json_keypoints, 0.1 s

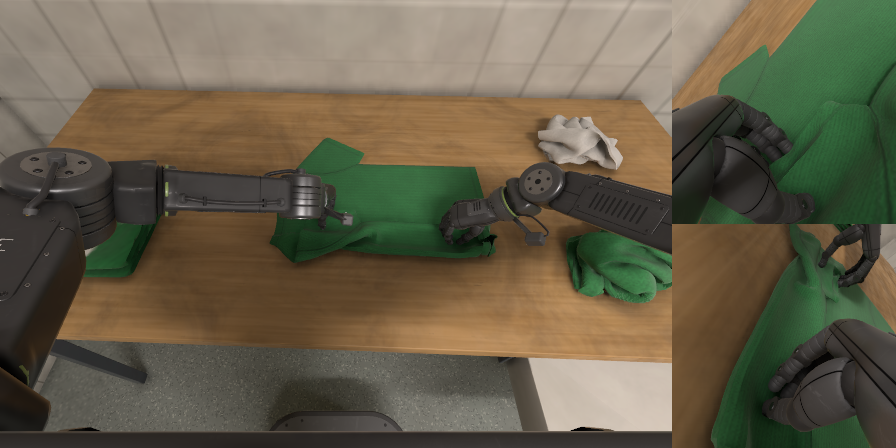R 487 -252 816, 0 0 -100, 20 98 0, 6, tips 12 30 105, 17 49 105, 3 49 105, -11 49 102, -23 51 92. L 548 21 817, 0 0 -100, -97 24 0, 36, tips 13 -15 105, 18 -63 105, 3 -64 105, -11 -63 102, -23 -64 92. Base. Head 0 55. Camera 125 -1 1394, 57 0 -82, 0 -100 0
{"right": {"points": [487.1, -252.0, 935.6, 484.5, -264.9, 815.6, 489.7, -239.6, 815.6], "thumb": [12.3, 30.2, 105.0], "index": [17.0, 48.6, 105.0], "middle": [3.0, 48.7, 105.1], "ring": [-10.6, 49.2, 102.1], "little": [-23.1, 51.2, 92.2]}, "left": {"points": [548.3, 21.0, 937.4, 521.3, 27.8, 817.3, 575.6, 14.4, 817.4], "thumb": [12.5, -14.7, 104.5], "index": [17.5, -62.6, 105.4], "middle": [3.5, -63.8, 105.1], "ring": [-10.6, -62.8, 102.2], "little": [-23.1, -64.3, 91.7]}, "base": [0.0, 0.0, 0.000], "head": [-0.001, 0.960]}

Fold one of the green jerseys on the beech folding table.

{"right": {"points": [487.5, -252.3, 933.8, 484.8, -266.1, 813.8, 490.3, -239.3, 813.7], "thumb": [12.7, 29.9, 104.5], "index": [17.0, 49.4, 105.2], "middle": [2.7, 49.6, 105.3], "ring": [-10.6, 49.1, 102.1]}, "left": {"points": [545.4, 21.8, 937.2, 521.9, 27.7, 817.2, 568.9, 16.1, 817.2], "thumb": [12.5, -18.8, 104.5], "index": [17.5, -58.2, 105.4], "middle": [3.5, -58.9, 105.1], "ring": [-10.6, -58.7, 102.2], "little": [-23.1, -60.3, 91.7]}}
